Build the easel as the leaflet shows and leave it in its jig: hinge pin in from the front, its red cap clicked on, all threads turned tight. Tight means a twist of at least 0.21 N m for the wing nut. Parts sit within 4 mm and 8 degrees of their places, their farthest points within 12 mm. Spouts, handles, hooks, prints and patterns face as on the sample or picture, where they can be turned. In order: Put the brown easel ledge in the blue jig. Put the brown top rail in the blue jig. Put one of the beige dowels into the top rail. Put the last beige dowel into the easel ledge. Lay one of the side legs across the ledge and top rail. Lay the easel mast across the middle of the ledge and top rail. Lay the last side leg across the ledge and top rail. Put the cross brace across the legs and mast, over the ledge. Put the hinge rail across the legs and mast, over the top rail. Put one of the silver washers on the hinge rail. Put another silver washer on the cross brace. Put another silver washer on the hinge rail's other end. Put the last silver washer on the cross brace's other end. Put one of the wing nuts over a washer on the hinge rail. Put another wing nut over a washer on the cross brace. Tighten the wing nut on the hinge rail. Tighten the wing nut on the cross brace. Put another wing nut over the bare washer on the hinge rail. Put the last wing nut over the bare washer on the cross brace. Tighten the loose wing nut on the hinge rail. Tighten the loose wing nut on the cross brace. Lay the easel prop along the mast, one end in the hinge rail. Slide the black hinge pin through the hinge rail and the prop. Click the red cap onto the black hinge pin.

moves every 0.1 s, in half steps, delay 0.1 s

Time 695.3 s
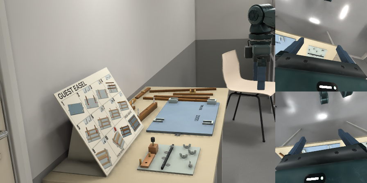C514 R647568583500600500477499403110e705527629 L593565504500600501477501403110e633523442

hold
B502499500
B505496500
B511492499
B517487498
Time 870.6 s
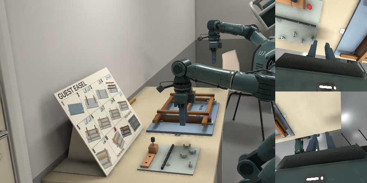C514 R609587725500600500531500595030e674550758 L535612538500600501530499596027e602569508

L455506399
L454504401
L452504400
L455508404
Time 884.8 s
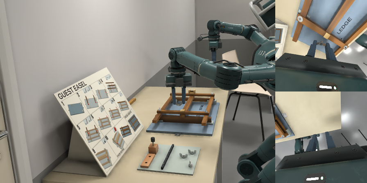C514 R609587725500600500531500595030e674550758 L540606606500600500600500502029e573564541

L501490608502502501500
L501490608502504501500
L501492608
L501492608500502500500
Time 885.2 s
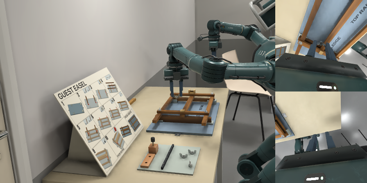C514 R609587725500600500531500595030e674550758 L540605627500600500600500500029e567562561

L501492608500502500500
L501492608
L501492608502504501500
L501490608
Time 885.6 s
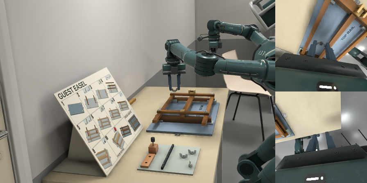C514 R609587725500600500531500595030e674550758 L541603653501600500600499498029e567560585

L502490611
L502496607501502503500
L499518586
L499538560500502500500
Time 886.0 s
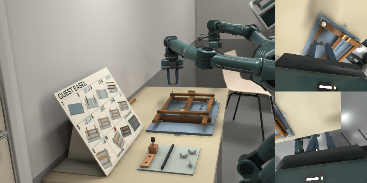C514 R609587726500600500531500595030e674550758 L541603675500600500600500497029e575559609

L498540532500502500500
L498528510
R500500500 L498516499
L498508499
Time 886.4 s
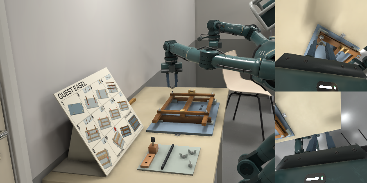C514 R609587725500600500531500595030e674550758 L541609679500600500600500496029e577563614

L500504500
L500502500
hold
hold
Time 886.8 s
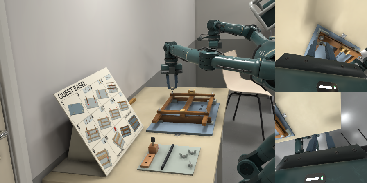C514 R609588726500600500531500595030e674550758 L541610679500600500600500496029e577563614

hold
L501504507
L502508516
L502510516501500503500
L501510509
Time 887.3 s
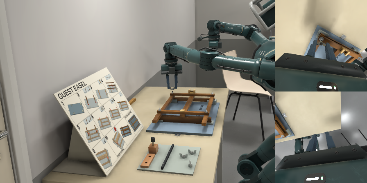C514 R609588726500600500531500595030e674550758 L541611681500600500600500496029e579563617

L500508500
L501508498
L500508500
L500508500
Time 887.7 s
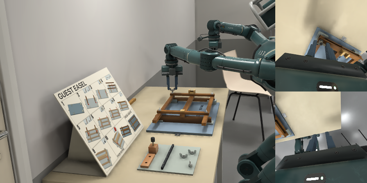C514 R609588726500600500531500595030e674550758 L541613681499600500600501496029e579564616

hold
hold
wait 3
L499502502
L499506502
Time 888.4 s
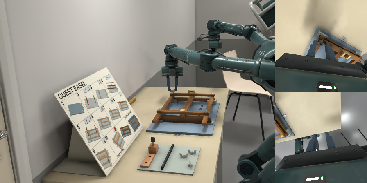C514 R609588726500600500531500595030e674550758 L541614681499600500600501496029e579565616

hold
hold
L500502500500500500510
L500502500500500500509
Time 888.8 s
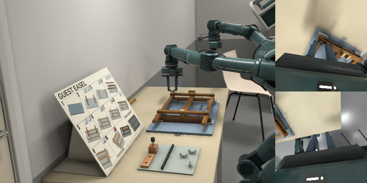C514 R609588726500600500531500595030e674550758 L541614681499600500600501496036e579565617

hold
hold
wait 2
L500488500
L499472497
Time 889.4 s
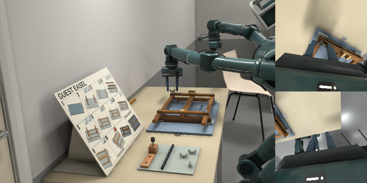C514 R609588726500600500531500595030e674550758 L541613681499600500600501496038e579565616

L499450491500498500500
L498440480500496500489
L497456449500490500500
L495482416500482500500
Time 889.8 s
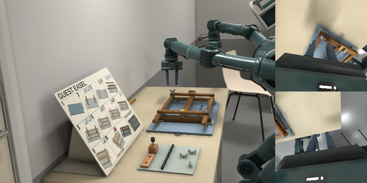C514 R609588726500600500531500595030e674550758 L541603674499600500600501501027e576559610

L495498396501478498500
L496504393501478498500
L496508394498480499500
L494508394498478499500
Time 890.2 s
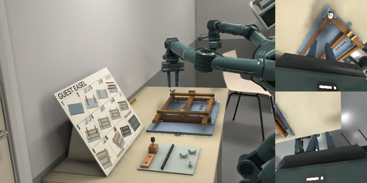C514 R609588726500600500531500595030e674550758 L540604651499600500599501517027e567560585

L494510392499478497500
L494508392501478498500e501500397
L496508394500480500500e509498400
L496506393498478499500e513508404
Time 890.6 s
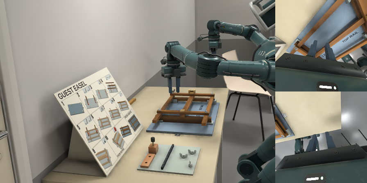C514 R609588726500600500531500595030e674551758 L539605631499600501595501531027e567561562

L494506392498478499500e520508409
L494508394498478499500
L496506394500480500500
L496504394500480500500
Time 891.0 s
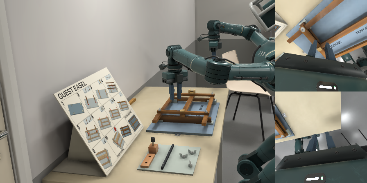C514 R609588726500600500531500595030e674551758 L538606608499600500589501546027e573563543

L494508394499478497500
L494508394499478497500
L494506394500478500500
L496506394500480500500
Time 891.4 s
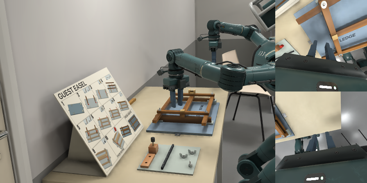C514 R609588726500600500531500595030e674551758 L537608582499600501579500561027e582565526

L496506394498480499500
L495506396498478499500e549502449
L494506394500478500500
L494508394500478500500
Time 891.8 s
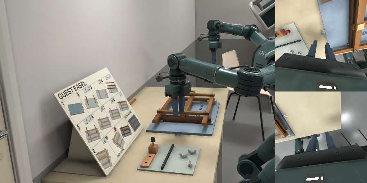C514 R609588726500600500531500595030e674550758 L536610559500600501568500573027e593567515

L496508394500478500500
L494506394498480499500
L494506394498480499500
L495506396500478500500
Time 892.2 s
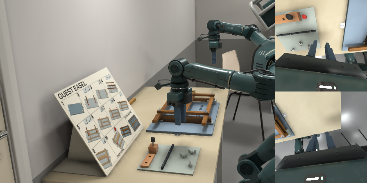C514 R609588726500600500531500595030e674550758 L535611537500600500556500583027e602569508

L496506394500478500500
L494510398499480502500
L496532420499484502500
L497554449500490500500
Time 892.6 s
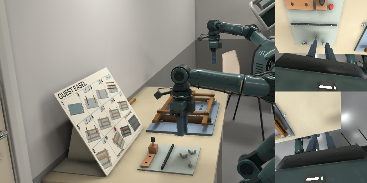C514 R609587726500600500531500595030e674550758 L535616517500600501544500590027e608570505

L497554475498496499500
L499538493
L500518500
L501506503
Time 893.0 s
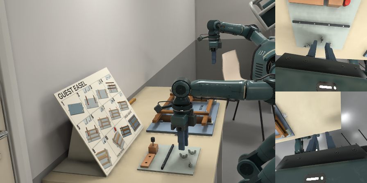C514 R609588726500600500531500595030e674550758 L535623515500600500544500590027e608571505

hold
L500500500
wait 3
L499508502
L499518502
